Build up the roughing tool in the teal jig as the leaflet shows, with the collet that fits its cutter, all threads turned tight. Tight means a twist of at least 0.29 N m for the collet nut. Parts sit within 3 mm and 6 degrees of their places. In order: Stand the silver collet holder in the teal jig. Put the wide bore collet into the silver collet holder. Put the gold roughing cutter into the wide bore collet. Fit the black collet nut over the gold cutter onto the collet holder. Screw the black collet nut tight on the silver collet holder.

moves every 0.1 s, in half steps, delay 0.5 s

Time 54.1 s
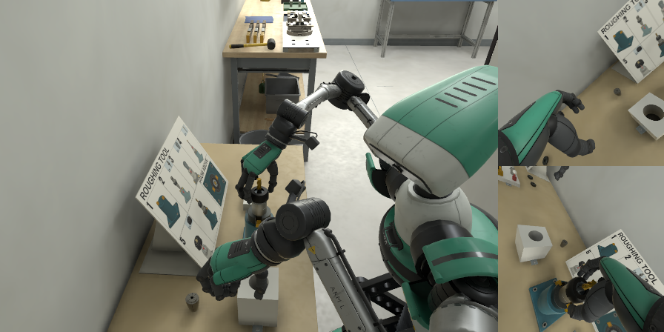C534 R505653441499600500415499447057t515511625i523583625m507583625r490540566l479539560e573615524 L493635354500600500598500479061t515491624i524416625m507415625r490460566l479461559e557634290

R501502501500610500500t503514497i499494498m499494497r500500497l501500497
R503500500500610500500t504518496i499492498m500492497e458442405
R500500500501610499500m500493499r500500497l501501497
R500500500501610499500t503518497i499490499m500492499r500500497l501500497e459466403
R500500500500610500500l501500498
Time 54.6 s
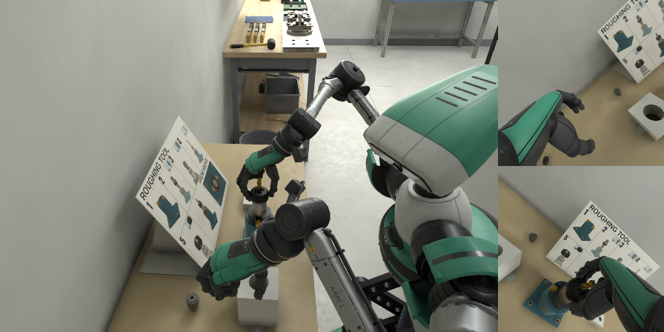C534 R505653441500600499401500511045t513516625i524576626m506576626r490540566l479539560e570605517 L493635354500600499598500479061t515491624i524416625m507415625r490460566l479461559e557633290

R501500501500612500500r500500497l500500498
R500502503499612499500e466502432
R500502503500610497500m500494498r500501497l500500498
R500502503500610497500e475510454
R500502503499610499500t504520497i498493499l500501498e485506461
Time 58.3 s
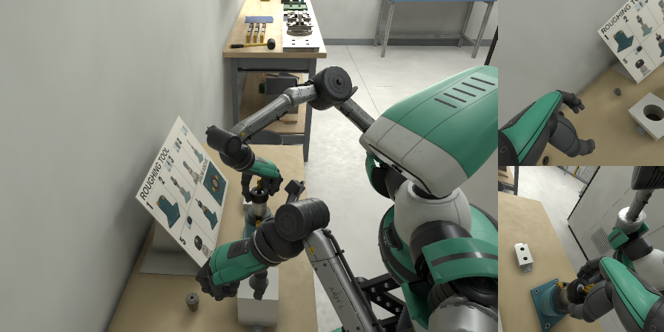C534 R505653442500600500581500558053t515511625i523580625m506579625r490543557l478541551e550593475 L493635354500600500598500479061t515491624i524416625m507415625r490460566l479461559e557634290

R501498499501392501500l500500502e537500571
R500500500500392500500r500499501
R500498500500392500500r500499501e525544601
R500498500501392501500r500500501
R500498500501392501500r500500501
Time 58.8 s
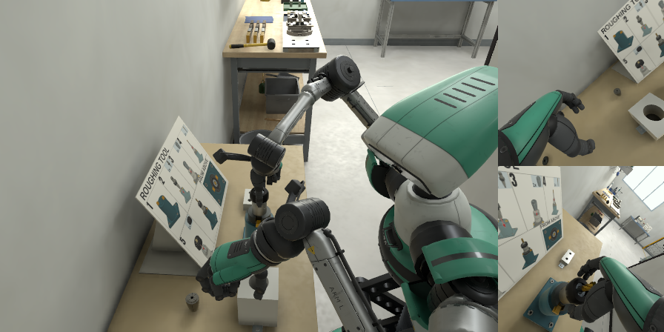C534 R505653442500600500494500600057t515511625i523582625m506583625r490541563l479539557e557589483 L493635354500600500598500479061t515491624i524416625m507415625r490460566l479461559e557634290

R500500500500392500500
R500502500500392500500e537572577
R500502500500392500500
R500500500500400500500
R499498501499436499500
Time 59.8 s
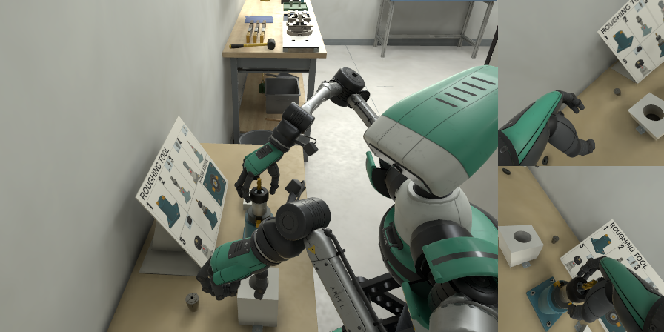C534 R505653441499600501410500456057t515511625i523582625m506583625r490540566l478539559e573613523 L493635354500600499598500479061t515491624i524416625m507415625r490460566l479461559e557634290

R500500500500508500500t500505500i500495500m500495500
R500500500500522500500t500511500i500489500m500489500e503484494
R501500499499556499500t500512500i500488500m500488500
R501500501499590499500t500507500i500495500m500488500
R501500501499606501500t502505499i500498499m500499499r500500499e476432444
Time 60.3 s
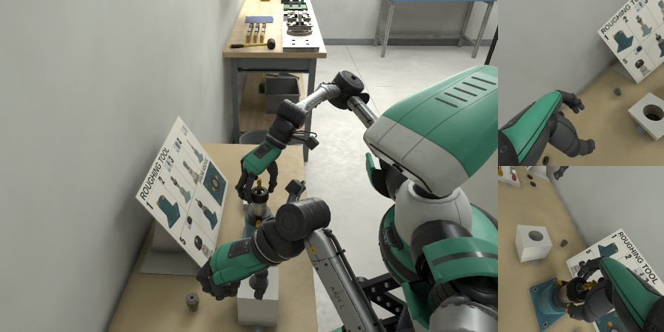C534 R505653441500600500415500447057t515511625i523582625m506583625r490540566l478539559e573615524 L493635354500600499598500479061t515491624i524416625m507415625r490460566l479461559e557634290

R503500500500610500500t503512498i499495499m499496498r500500497l501501498
R503500500500610500500t503519496i499493498m499494497
R500500500500610500500t502517497i499492499r500500497l501501497e458442405
R500500500500610500500t502518497i499489499m500490498r500500497
R500500503501610499500m500491498r500500497l500500498
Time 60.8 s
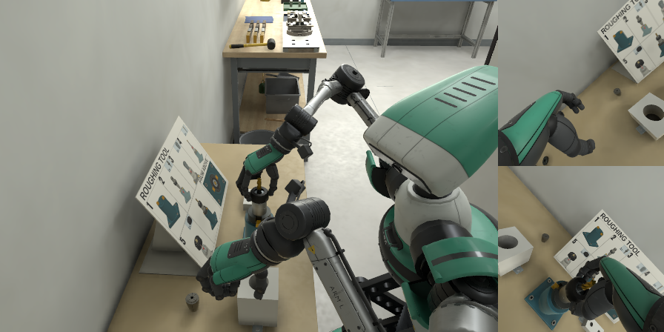C534 R504653441501600499400501492044t514516625i524576626m507575626r490540566l478539559e571609520 L493635354500600499598500479061t515491624i524416625m507415625r490460566l479461559e557634290

R500500503500610497500r500500497l500500498e463482412
R501502501500610497500
R501502501500610500500i498492498m500493498r500501497l500501498
R500502503499610499500e468510447
R500502503499610499500e475508454
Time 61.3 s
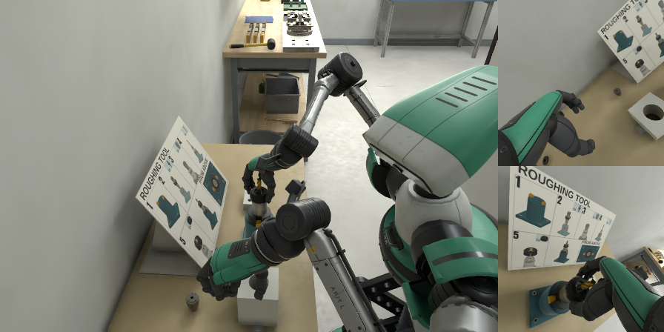C534 R505653442499600499439500579043t515517624i524575626m506575625r490540562l479540556e562593499 L493635354500600499598500479061t515491624i524416625m507415625r490460566l479461559e557634290

R502502504500610497500t503520496r499501498l500501498e485504461
R502502504499610499500e489504473
R502502504499610499500
R502500504497610500500t505520496r500502499e481532534
R500500506496610499500
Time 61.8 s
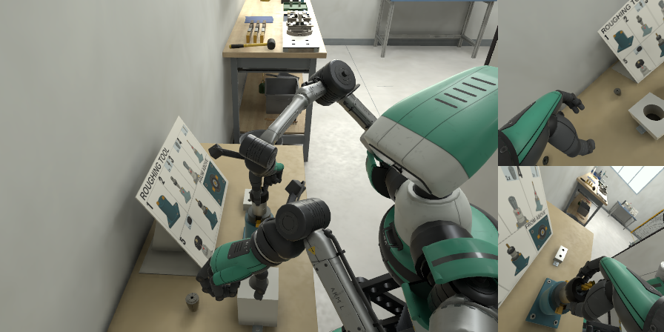C534 R505653442499600500533500594043t514516625i523574625m506574625r490541558l478541553e552592481 L493635354500600500598500479061t515491624i524416625m507415625r490460566l479461559e557634290

R500502506496610499500
R502500504499604499500e514510563
R502500504499566499500
R500500506497526500500
R502502504497506500500
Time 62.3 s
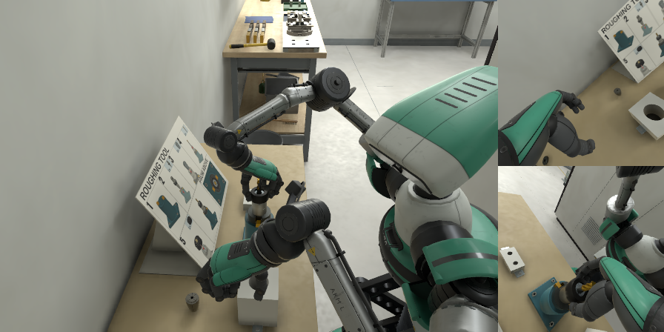C534 R505653441499600501597501524043t513515624i523574625m506573625r490543556l478542551e549595477 L493635353500600500598500480061t515491624i524416625m507415625r490460566l479461559e557634290

hold
hold
R501500501
hold
Rt506520497
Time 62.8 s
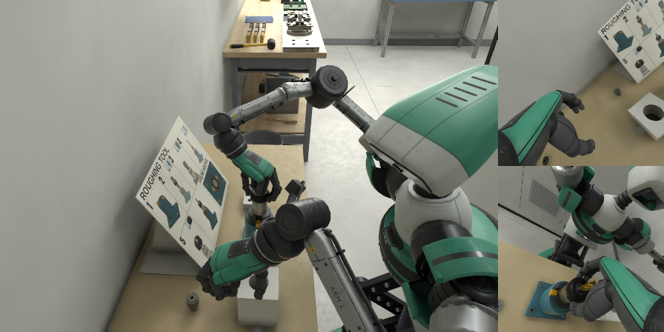C534 R505653441500600500594500465043t513516624i523574625m506574625r490543556l478542551e550598488 L493635354500600500598500479061t515491624i524416625m507415625r490460566l479461559e557634290

hold
R502500504t505517498i499493499m500494499
R503500506500492500500t502507499i500497499m500497499
R503500506500482500500t499500500i500501500m500501500
R502502504500450500500t499499500
R502500504500416500500t500499500i500502500m500502500
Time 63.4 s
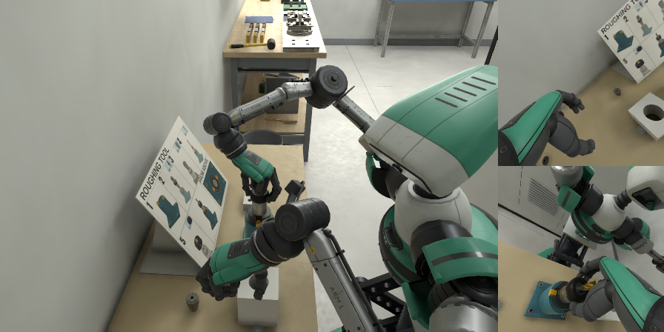C534 R505653441500600500594500465043t514516624i523574625m506574625r490543556l478542551e550598489 L493635354500600500598500479061t515491624i524416625m507415625r490460566l479461559e557634290

R501500499500396500500t500498500i500503500m500502500e493484444
R500500497501390499500t500496500i500505500m500505500e511462433
R503498497503390500500t501496500i500505500m500506500r500499502l500500503e521460449
R503498500503390500500t501498500m501504500r500498506l501498505
R501500501500390500500t501500500i500502500r500498504l501497504e521478504
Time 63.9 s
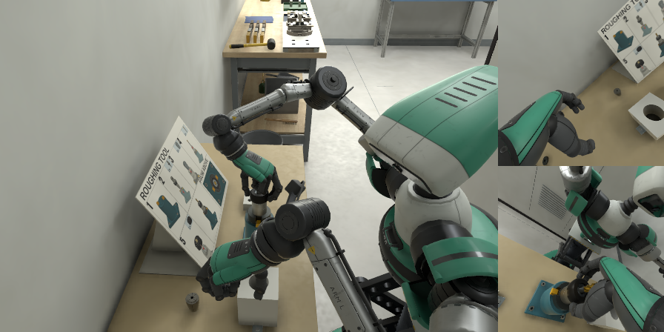C534 R505653442500600500598500482047t513514624i523575625m505576625r490543556l478542551e549599487 L493635354500600499598500479061t515491624i524416625m507415625r490460566l479461559e557634290

R500500500500390500500r500498506l501498504
R499498499501390501500r500499505l500500503
R500498497501392501500t500501500e531486546
R500498500501392501500l500500502
R500498500501392501500r500500501
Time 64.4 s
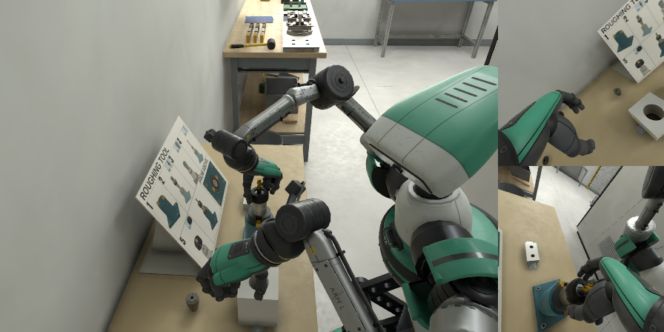C534 R505653442500600500571500571057t514510624i523581625m506582625r490542558l478541554e550593476 L493635354500600500598500479061t515491624i524416625m507415625r490460566l479461559e557634290

R500498500501392501500
R500498500501392501500e528538596
R500498500501392501500
R500500500500392500500
R500500500500392500500
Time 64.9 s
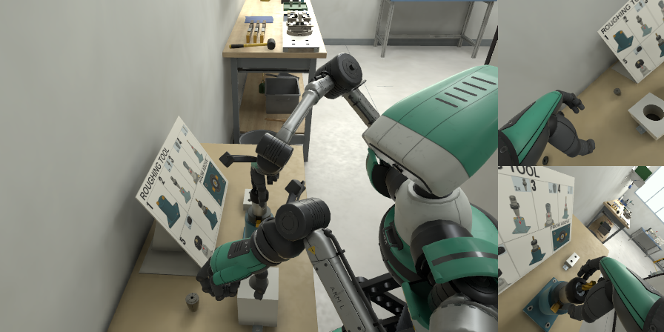C534 R505653442500600500479500598056t515511624i523582625m506582625r490540565l478540558e558589486 L493635354500600500598500479061t515491624i524416625m507415625r490460566l479461559e557634290

R501500499500392500500
R501500499500392500500e534566563
R500502500500394500500
R499500501499428499500
R499500501499470499500
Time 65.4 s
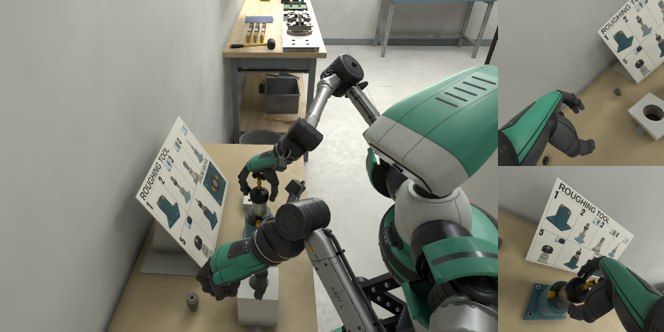C534 R505653442500600500406500535056t515511624i523582625m506582625r490540566l478539559e566599510 L493635354500600500598500479061t515491624i524416625m507415625r490460566l479461559e557634290

R500500500499494499500
hold
Rt500502500i500498500m500499500
R500500500499508499500t500507500i500493500m500493500
R500500500500518500500t500512500i500488500m500488500
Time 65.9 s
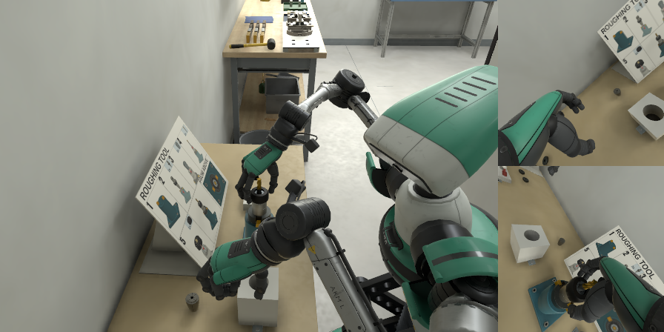C534 R505653441499600501414500449056t515511624i523582625m506582625r490540566l478539559e573614524 L493635354500600499598500479061t515491624i524416625m507415625r490460566l479461559e557634290

R500500500500550500500t500511500i500489500m500488500
R501500501499584499500t501500500i501500500m499500500e488450466
R503500500499604499500t502508498i499498499m500498498r500500499l501500499
R503500500500610500500t503515497i499495499m500495498r500500497l501500497e466428429
R500500500500610500500t503517497i499492499m500492498
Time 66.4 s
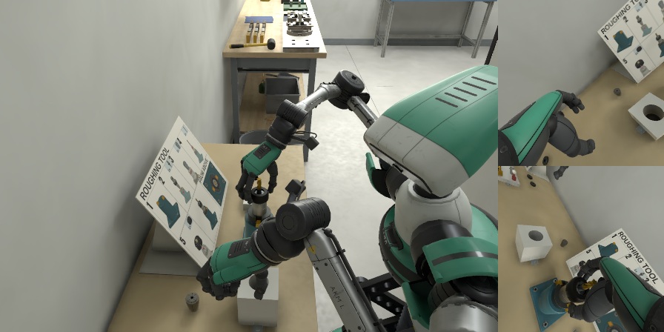C534 R505653441500600500415500448052t515513625i523580625m506580625r490540566l478539559e573615524 L493635354500600499598500479061t515491624i524416625m507415625r490460566l479461559e557634290

R499500501500610500500i499491499r500500497e460438406
R501500501500610500500t502517497i499490499m500491498r500500497l500500498
R501500501501610499500t502518497l500500498
R500502503501610499500r500500497l500501498e460480409
R500502503501610499500
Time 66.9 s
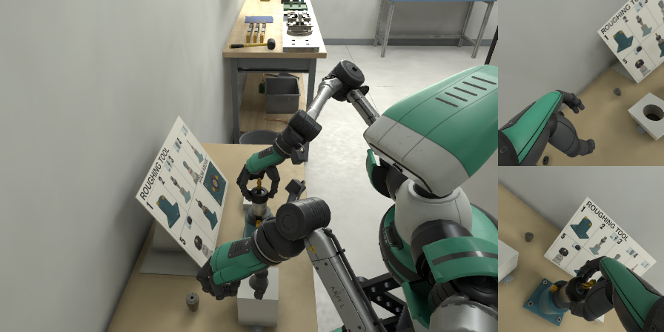C534 R505653441501600499402501517044t515518624i524577625m506576625r490540565l479539558e568603514 L493635354500600499598500479061t515491624i524416625m507415625r490460566l479461559e557634290

R501502501499610499500i498492498r500501497l500501498
R502502504499610499500e469508446
R502502504499610499500e476508452
R503502503500608497500i499493499m500494498r500501498l500501498e488502461
R502502504499608499500e488504472
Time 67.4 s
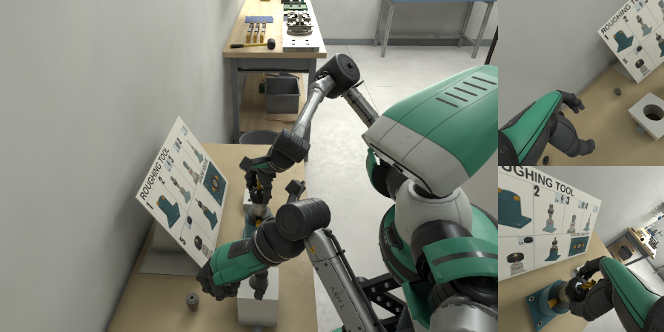C534 R505653442500600500461500592043t515517624i525575626m507574625r490540560l479540554e558592491 L493635354500600499598500480061t515491624i524416625m507415625r490460566l479461559e557634290

R502502504499610499500
R502502504499610499500r499502499
R502502504499610499500
R502502504497610500500e504516556
R503500506497606500500t506520497e508524579
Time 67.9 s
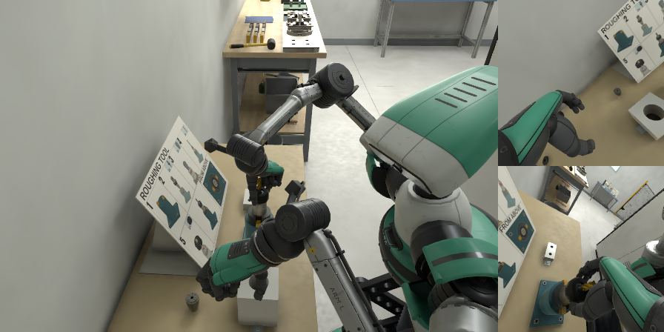C534 R505653442500600500556500583043t514516625i524574625m507573625r490541557l478541552e551593477 L493635354500600499598500480061t515491624i524416625m507415625r490460566l479461559e557634290

R503500506497574500500
R503500506497532500500e504512534
R502502504497508500500
hold
R501500501500500500500t507519497i498493499
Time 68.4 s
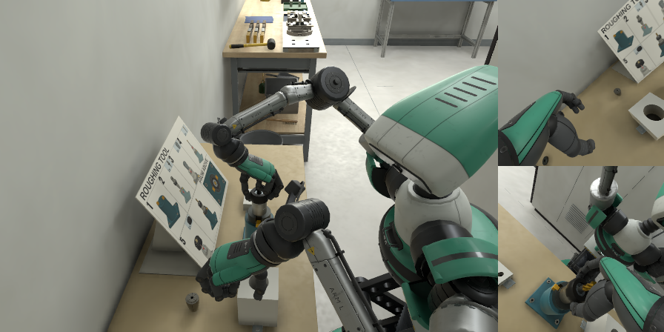C534 R505653441500600501600500498043t512516624i524574625m507574625r490543556l478542551e549596481 L493635354500600500598500479061t515491624i524416625m507415625r490460566l479461559e557634290

hold
hold
hold
R503500503500498500500m500493499
R502500504499490499500t503509499i500496500m500497500
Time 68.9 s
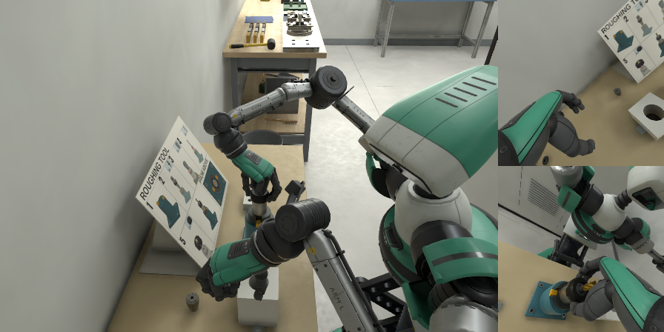C534 R505653441500600500594500465043t513517624i524574625m506574625r490543556l478542551e550599489 L493635354500600500598500479061t515491624i524416625m507415625r490460566l479461559e557634290

R503502506497476500500t499500500i500501500m500501500
R503502506499442501500t499499500
R503502506500406500500t500499500i500502500m500501500e483500457
R501502499500388500500t500499500i500503500m500502500e500472434
R500500494501386501500t500498500i500504500m500503500e517456433
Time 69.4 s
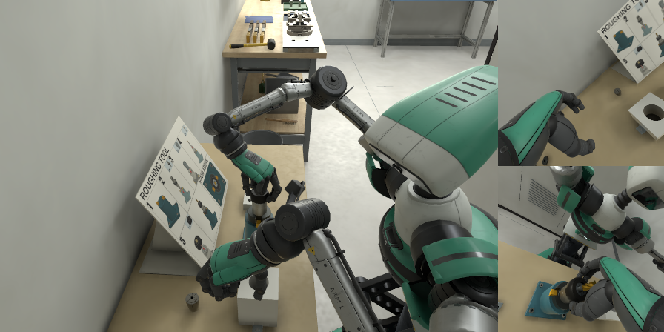C534 R505653441500600501594500465043t514516625i523575625m506574625r490543556l478542551e550599489 L493635354500600500598500479061t515491624i524416625m507415625r490460566l479461559e557634290

R503498497503386500500t500496500i500506500m500506500r500499502l500499501e520462456
R503498500503384500500r500498506l501498505
R501498501500384500500t500499500r500498504l500498504
R499500501500384500500t500501500r500497504l501498504e526480528
R499498499501384501500r500499505l501498503
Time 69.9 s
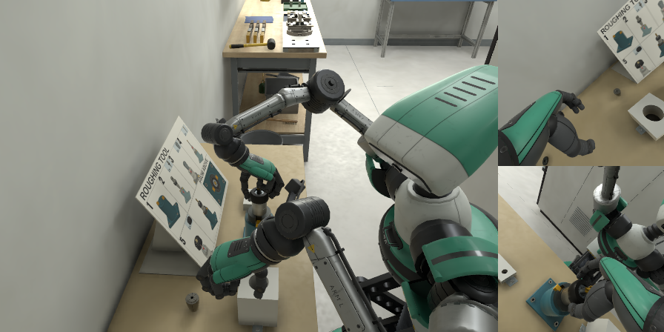C534 R505654443500600499597500524049t515513625i523577625m506576625r490543556l478542551e548597481 L493635354500600499598500479061t515491624i524416625m507415625r490460566l479461559e557634290

R500498497501386501500l501499503
R500498497501386501500e537498568
R500498500501386501500r500500502
R500498500501388501500r500500501l500501501e533530595
R500498500501388501500
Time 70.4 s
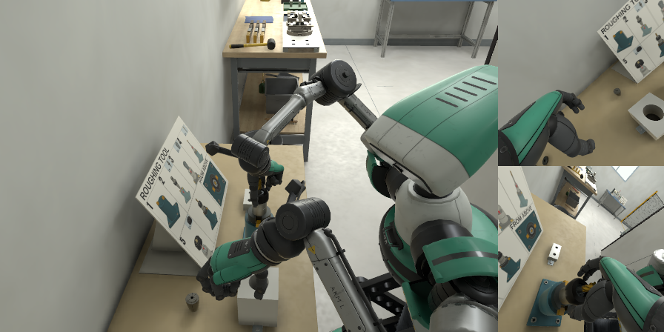C534 R505654442500600499528501596057t515510625i523582625m506582625r490540561l478539555e553590479 L493635354500600499598500479061t515491624i524416625m507415625r490460566l479461559e557633290

R500498500500388500500
R500498500500386500500
R500500500500386500500
R500500500500394500500
R500500500499434501500
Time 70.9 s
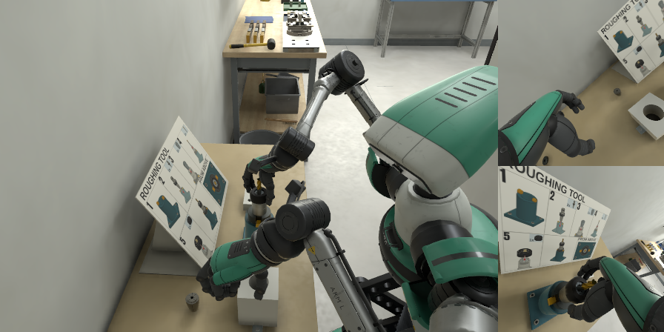C534 R505653442500600500431500572057t515511625i523582625m506582625r490540566l479538558e562592498 L493635354500600500598500479061t515491624i524416625m507415625r490460566l479461559e557634290

hold
R500500500497496500500
hold
R500500500
R500500500500502500500t500502500i500497500m500497500
